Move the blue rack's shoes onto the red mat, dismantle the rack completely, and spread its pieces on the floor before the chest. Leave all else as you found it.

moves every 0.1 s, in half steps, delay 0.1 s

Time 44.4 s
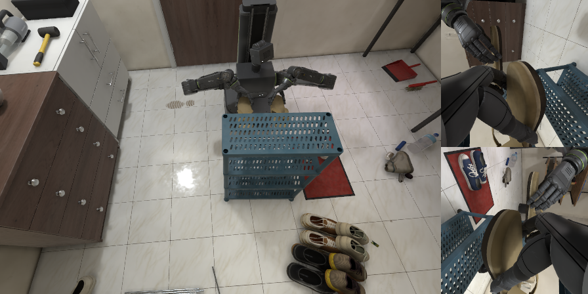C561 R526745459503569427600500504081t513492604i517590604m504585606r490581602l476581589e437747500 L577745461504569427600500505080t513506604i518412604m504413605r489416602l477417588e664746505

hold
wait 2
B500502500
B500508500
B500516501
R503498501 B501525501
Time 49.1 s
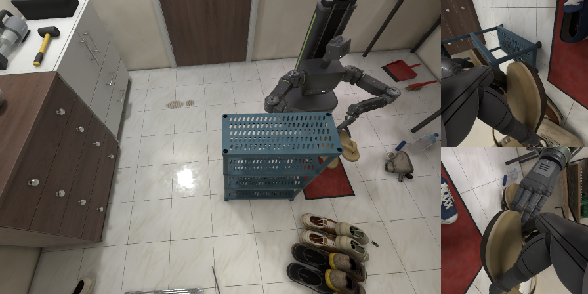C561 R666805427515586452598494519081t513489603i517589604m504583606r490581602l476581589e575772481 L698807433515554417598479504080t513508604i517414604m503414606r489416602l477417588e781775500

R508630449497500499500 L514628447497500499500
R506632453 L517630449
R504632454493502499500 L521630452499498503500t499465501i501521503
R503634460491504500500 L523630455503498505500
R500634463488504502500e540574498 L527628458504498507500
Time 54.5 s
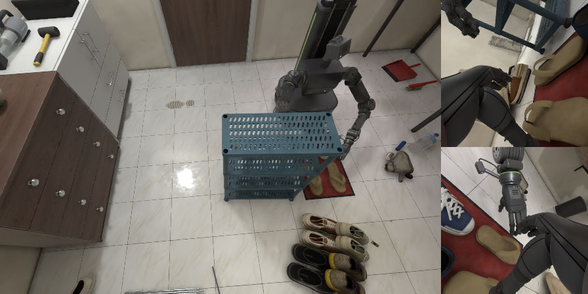C561 R677826426500598482599498490081t512484600i518596600m503596602r490596599l476594582e591774472 L713854420496581441571544555080t513516600i517405601m504404602r489404599l476407582e774819517

R557390537525536479500 L521434546521476534500
R555392533524536477500 L521428541527478531500
R555396529521536477500 L520422535530480529500
R554404531520534475500 L517424527535484526500
R554416534520534475500e514460501 L514430522537488525500
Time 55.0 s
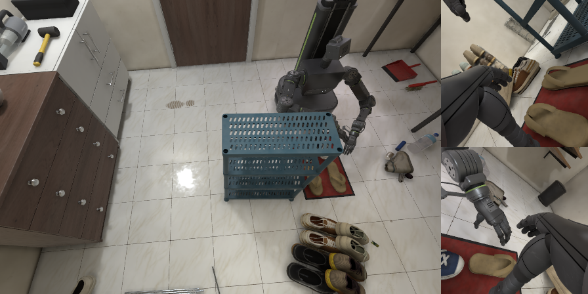C561 R689804434512599498592488463081t512484600i518596600m503596602r490596599l476594582e594763472 L717839429484588455549547574080t512516600i517405601m504404602r489404599l476407582e779820526

R556438547526530476500e516466500 L508450518533494530500
R557462560531526478500e520476498 L502468520529498534500
R557478569535524476500 L497482520524500539500
R554486571534522474500 L497488523523500540500
R547488568532520471500 L495488524523502540500
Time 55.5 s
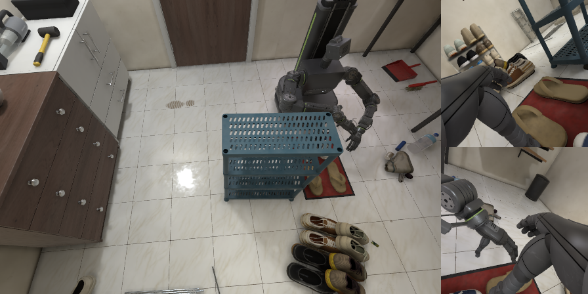C561 R702793445530594514579483441081t512484600i518596600m503596602r490596599l476594582e597756472 L718831434464590474536538585080t512516600i517405601m504404602r489404599l476407582e783815525

R541490562530520467500 L494488526523502540500
R535492554531520465500 L495484528522502543500
R530494550530518463500 L497484531522502543500
R525496545528518464500 L501482534522502543500
R523498542528518464500 L503480537523502542500
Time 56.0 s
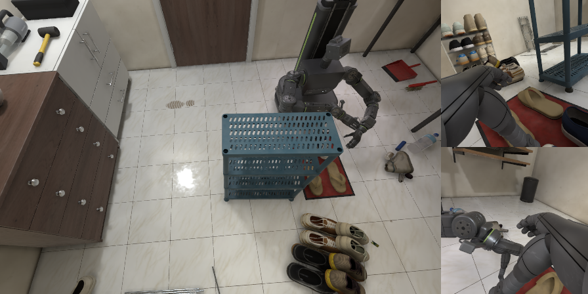C561 R711791458554580527565480427081t512484600i518596601m503596602r490596599l476594582e597759471 L716827441438578489526533591080t512516600i517405601m504404602r489404599l476407582e786814529

R522498538528518464500 L507476542523502542500
R520500535528518464500 L512474546523504540500
R519500533528518464500 L519468554523504540500
R518500531528518464500 L526464559523506542500
R518500531528518464500 L535458563523506542500
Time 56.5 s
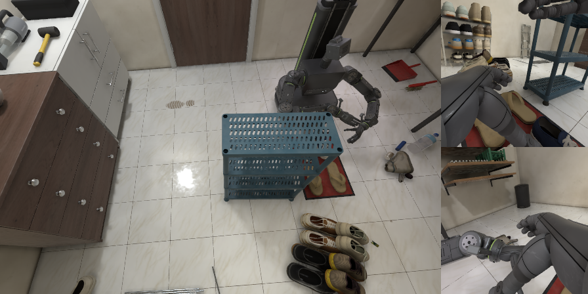C561 R716790466576557532550481415081t512484600i518596601m503596602r490596599l476594582e597776470 L718821451417556502518524595080t512516600i517405601m504404602r489404599l476407582e789813538

R517500530528518464500 L544452567523508542500
R514500529528516464500 L554448571523508540500
R513502527528516464500e525616536 L560446574524510539500
R513502527530516463500e532616544 L563446575524510539500
R514502524530518463500e537616553 L565446571527510540500
